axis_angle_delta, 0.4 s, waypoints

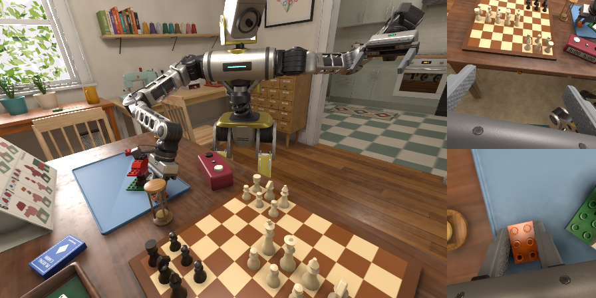R 524 -203 21, 33 -24 -91, -59 -81 0, 31. L 266 434 352, 62 -50 -61, -65 -76 -4, 110. Base. Camera 986 155 428, -87 -23 -43, -23 97 -6

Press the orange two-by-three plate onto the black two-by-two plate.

right position: -1.2 -1.4 8.3; rotation: 0.03 0.03 1.00 6.3; gripper: 0.0
base: 0.0 0.0 0.0
